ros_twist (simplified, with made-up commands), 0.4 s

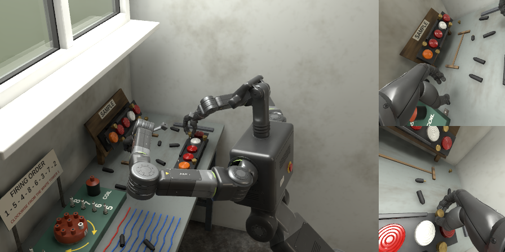R 489 -273 78, 0 0 -100, 96 -30 0, 16, tips 16 31 125, 24 62 125, 7 62 125, -10 42 56, -22 42 51. L 540 120 153, 0 0 -100, -86 50 0, 35, tips 14 -22 124, 24 -72 126, 6 -72 125, -10 -40 66, -22 -39 59. Base. Camera -294 1261 1132, 39 -77 -51, -88 -47 2

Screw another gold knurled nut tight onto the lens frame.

right_twist: {linear: {x: -0.001, y: -0.001, z: -0.012}, angular: {x: 0.00, y: 0.01, z: -0.94}}
right_gripper: {position: 0.001}
right_thumb: {thumb_x: 0.000, thumb_y: 0.000, thumb_z: 0.000}
right_index: {index_x: 0.000, index_y: 0.000, index_z: 0.000}
right_middle: {middle_x: 0.000, middle_y: 0.000, middle_z: 0.000}
right_ring: {ring_x: 0.000, ring_y: 0.000, ring_z: 0.000}
right_little: {little_x: 0.000, little_y: 0.000, little_z: 0.000}
left_twist: {linear: {x: -0.001, y: 0.000, z: 0.000}, angular: {x: 0.00, y: 0.00, z: 0.00}}
left_gripper: {position: 0.035}
left_thumb: {thumb_x: 0.000, thumb_y: 0.000, thumb_z: 0.000}
left_index: {index_x: 0.000, index_y: 0.000, index_z: 0.000}
left_middle: {middle_x: 0.000, middle_y: 0.000, middle_z: 0.000}
left_ring: {ring_x: 0.000, ring_y: 0.000, ring_z: 0.000}
left_little: {little_x: 0.000, little_y: 0.000, little_z: 0.000}
cmd_vel: {linear: {x: 0.000, y: 0.000}, angular: {z: 0.000}}
